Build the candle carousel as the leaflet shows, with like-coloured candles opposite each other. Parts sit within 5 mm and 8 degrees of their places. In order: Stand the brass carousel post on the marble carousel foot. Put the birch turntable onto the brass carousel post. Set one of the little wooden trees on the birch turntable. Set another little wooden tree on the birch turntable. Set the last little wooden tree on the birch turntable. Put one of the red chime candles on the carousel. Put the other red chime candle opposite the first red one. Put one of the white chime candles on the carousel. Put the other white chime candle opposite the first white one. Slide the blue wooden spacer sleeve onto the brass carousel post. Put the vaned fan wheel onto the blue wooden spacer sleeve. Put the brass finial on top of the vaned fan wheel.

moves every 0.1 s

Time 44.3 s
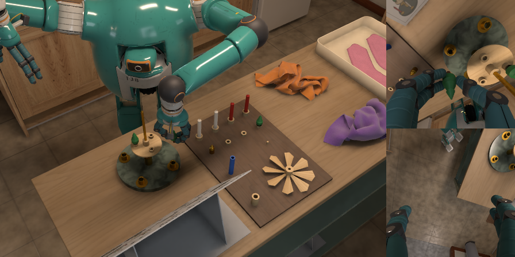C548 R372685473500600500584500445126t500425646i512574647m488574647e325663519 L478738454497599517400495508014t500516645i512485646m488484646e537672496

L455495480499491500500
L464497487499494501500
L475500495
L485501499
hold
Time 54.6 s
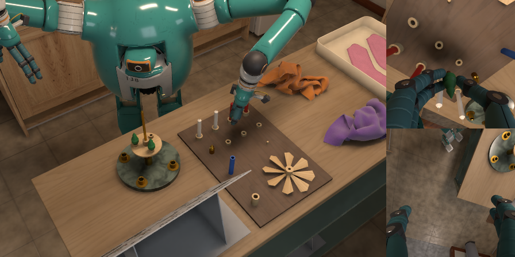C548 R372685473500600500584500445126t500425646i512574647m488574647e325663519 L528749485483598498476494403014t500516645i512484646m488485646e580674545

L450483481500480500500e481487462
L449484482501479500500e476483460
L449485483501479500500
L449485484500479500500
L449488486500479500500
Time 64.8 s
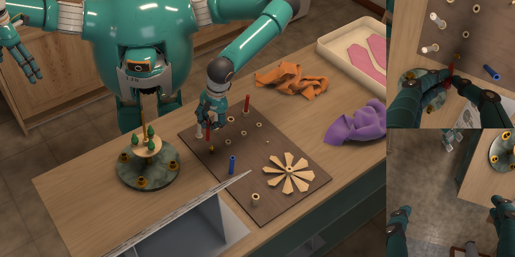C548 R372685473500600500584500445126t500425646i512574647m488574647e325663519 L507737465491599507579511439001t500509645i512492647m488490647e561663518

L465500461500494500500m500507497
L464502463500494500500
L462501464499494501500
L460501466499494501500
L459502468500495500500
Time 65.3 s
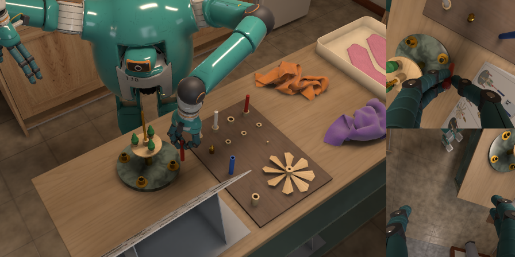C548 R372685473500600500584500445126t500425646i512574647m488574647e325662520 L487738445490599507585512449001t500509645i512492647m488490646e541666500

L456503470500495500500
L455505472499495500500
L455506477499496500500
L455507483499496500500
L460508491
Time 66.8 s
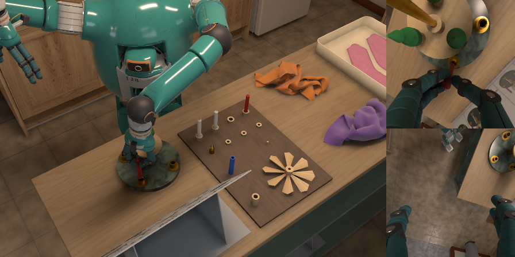C548 R372686473500600500584500445126t500425646i512574647m488574647e325663519 L456746436489599504589512456001t500509645i512492647m488490646e511674489

L501506500
L500505499
L500506500
L501510500
L501513500
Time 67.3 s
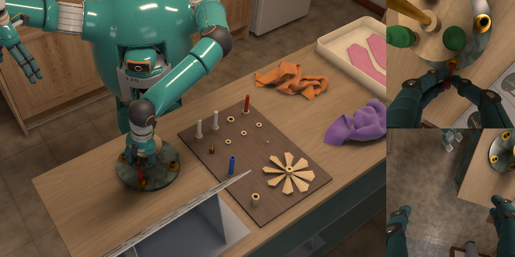C548 R372685473500600500584500445126t500425646i512574647m488574647e325663519 L457750436489599504589512456001t500509645i512492647m488490646e511675488

L500512500
L499507500
L500504500
hold
hold
Lt500494497i500505498m500505498
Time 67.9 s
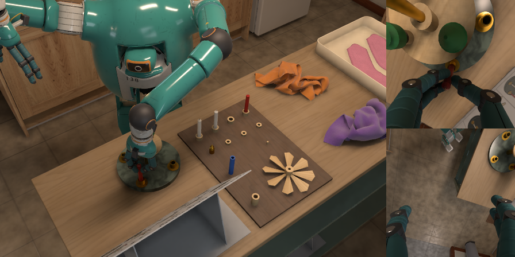C548 R372685473500600500584500445126t500425646i512574647m488574647e325663519 L457753436489599504589512456000t500508645i512492647m488490646e511677488

L500501500t500502499i500498499m500498499
Lt500510500i500490500m500491500
Lt500513500i500488500m500489500
Lt500512501i500488501m500489501
Lt500506501i500491501
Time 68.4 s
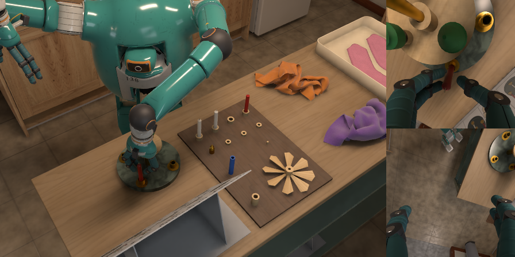C548 R372686473500600500584500445126t500425646i512574647m488574647e325663519 L457753436489599504589512456022t500520645i512481646m488480646e511677488

Li500497500m500498500
hold
L500496500i500501500m500501500
L500488500i500501500
L501478500
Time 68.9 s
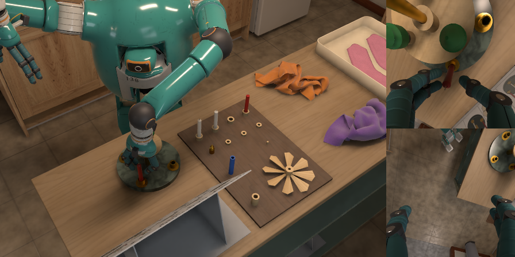C548 R372686473500600500584500445126t500425646i512574647m488574647e325663519 L457751436489599504589512456027t500522646i512478647m488479647e511676488

L503470501
L511466502
L523466504500501500500
L535470507
L544477511500502500500
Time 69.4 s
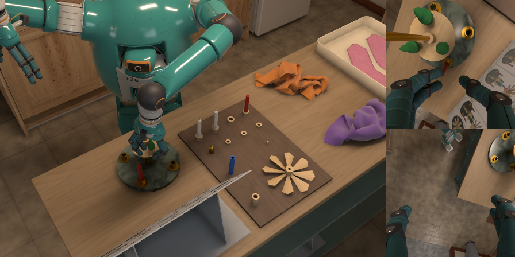C548 R372686473501600500584500445126t500425646i512574647m488574647e325663519 L466734438489599503589511456027t500522646i512479647m488479647e520666493

L549484514
L551490517501502500500
L551495521501502499500
L550498524501502499500
L548500526500503500500e540493529
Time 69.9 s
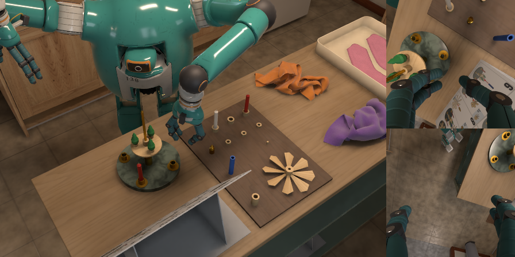C548 R372686473501600500584500445126t500425646i512574647m488574647e325663519 L492729448489599504587511452027t500522646i512479647m488479647e544662504

L547503528500503500500e539495532
L545504531501503499500e537501531
L543505533501503499500e536504533
L541508535e534506536
L540507537500502500500e533507540
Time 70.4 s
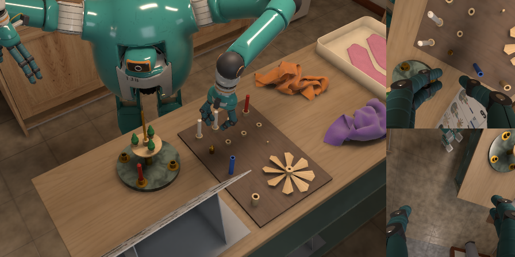C548 R372685473501600500584499445126t500425646i512574647m488574647e325663520 L516732465490599504585511448027t500522646i512479647m488479647e564662523

L538509539501503499500e531509542
L536509541501503499500e527510543
L533509542501502500500
L530511543501502500500
L527512546501502499500
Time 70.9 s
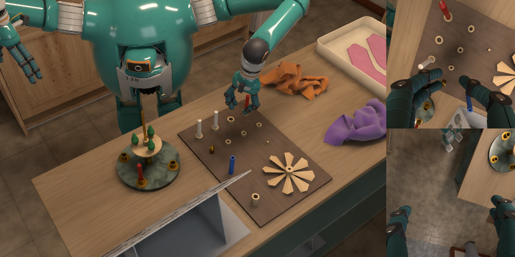C548 R372686473501600500584500445126t500425646i512574647m488574647e325663520 L535737488490599505582511444027t500522646i512479647m488479647e579668547

L525511547500502499500
L521511546500502500500
L516512543
L510511535
L504509524
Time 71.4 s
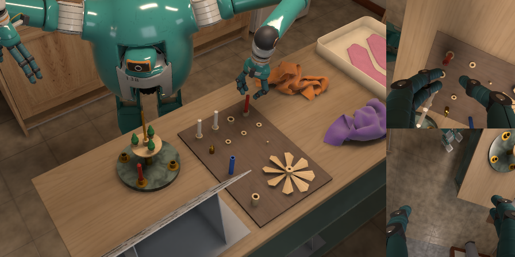C548 R372685473501600500584500445126t500425646i512574647m488574647e325663520 L545743511491599505581511442027t500522646i512479647m488479647e584679574

L501506513
L500503505
hold
hold
L500507499501501499500t500495500i500505500m500505500
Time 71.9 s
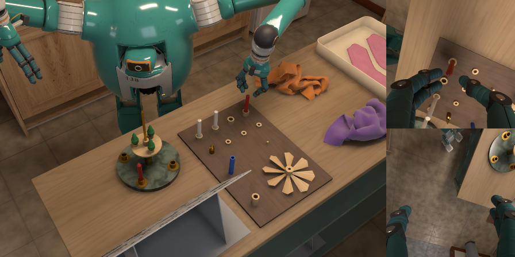C548 R372685473500600500584500445126t500425646i512574647m488574647e325663520 L545745514491599506581511442026t500522646i512479647m488479647e584680577

L500515500
L500519500t500498500i500501500m500501500
L500519500t500495498i500503499m500503499
L500515500t500499500i500502500m500502500
L500510500i500502500m500502500
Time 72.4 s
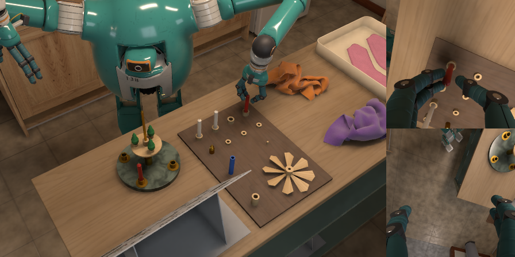C548 R372685473500600500584500445126t500425646i512574647m488574647e325663520 L545754514492599506581510442016t500517645i512484646m488484646e584679575

L500505500
hold
L500500500
hold
Lt500495500i500504500m500504500
Lt500494500
Lt500494500i500505500m500505500
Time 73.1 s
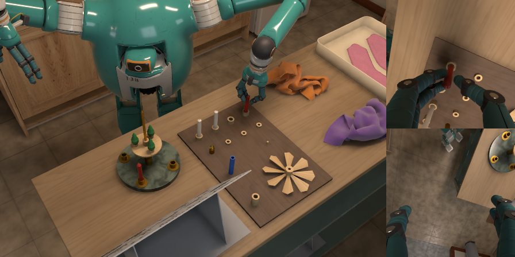C548 R372685473500600500584500445126t500425646i512574647m488574647e325663520 L545755515492599506581510442009t500513646i512487646m488487646e584679574

Lt500494500i500505500m500505500
Lt500494500i500505500m500505500
Lt500499500i500501500m500505500
Lt500497498i500502499m500502499
Lt500493496i500505497m500504497
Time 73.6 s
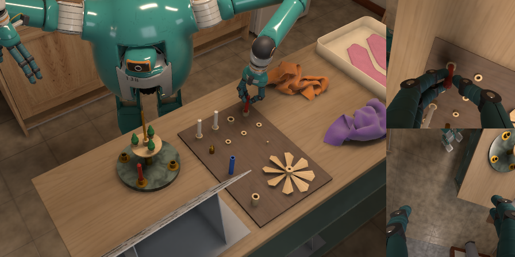C548 R372686473500600500584500445126t500425646i512574647m488574647e325663520 L545754514492599506581510442003t500510646i512489647m488490647e584679574

L500499500t500490495i500507497m500505497
L500493500t500492497i500506498
L499486500
L496482499t500493497
L491482497
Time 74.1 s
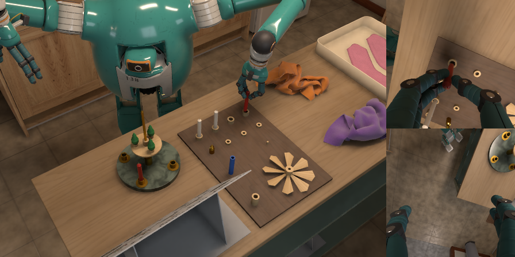C548 R372685473500600500584500445126t500425646i512574647m488574647e325663520 L544748514492599506581510442002t500509645i512490647m488490646e584679575

L478485492
L466488487t500492497
L458490484m500506498
L454491483t500492496i500506497e488478449
L452493482501500501500e483474447
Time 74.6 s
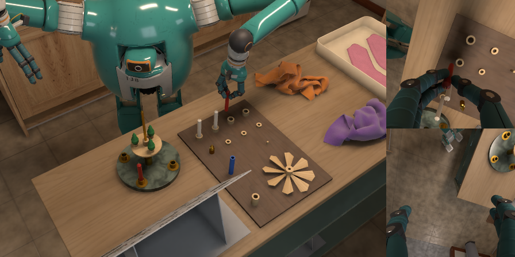C548 R372686473500600500584500445126t500425646i512574647m488574647e325663519 L524743506492599507580510442001t500508645i512490646m488490646e582672556

L451494481
L451496481
L452496481
L452498481
L452499480500499501500
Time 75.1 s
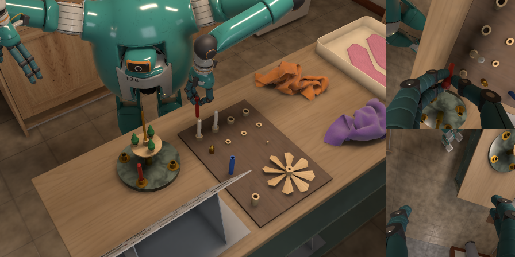C548 R372685473500600500584500445126t500425646i512574647m488574647e325663519 L497741496492599507581511442001t500508645i512490646m488490646e567661528

L453499479e463490460
L453500479e460490464
L453502477
L455504476500500501500
L461505476
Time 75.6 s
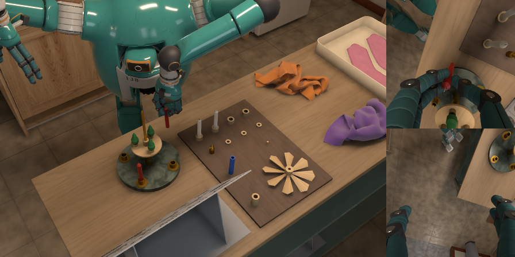C548 R372686473500600500584500445126t500425646i512574647m488574647e325663519 L472742483491599508581512442001t500508645i512490646m488490646e544658507

L468507477
L478507481499500501500
L487505487
L494503494
hold
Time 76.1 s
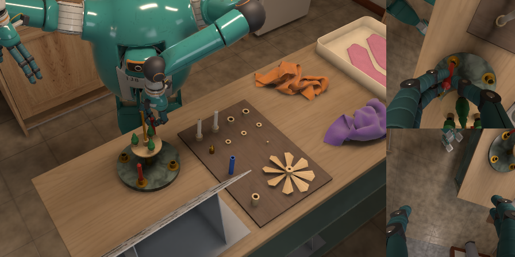C548 R372685473500600500584500445126t500425646i512574647m488574647e325663519 L464744476490599507581512442001t500508645i512490646m488490646e534661500

hold
hold
hold
L501502500498500501500
L501505500497500501500
L501507500498500501500
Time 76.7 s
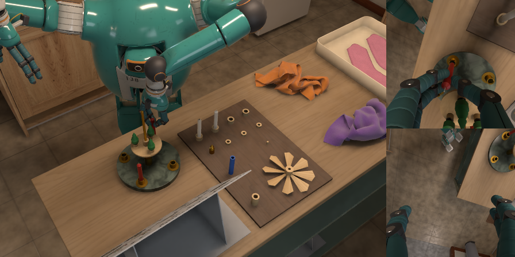C548 R372686473500600500584500445126t500425646i512574647m488574647e325663519 L464745476489599505581512442001t500508645i512490646m488490646e535661500

L500507500
L500506500
L500506500
L501509500
L500513500
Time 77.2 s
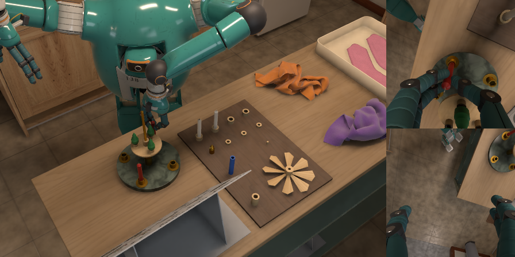C548 R372685473500600500584500445126t500425646i512574647m488574647e325663520 L464749476489599504581512442001t500508645i512490646m488490646e535662499

L500512500
L500507500
L500504500
hold
hold
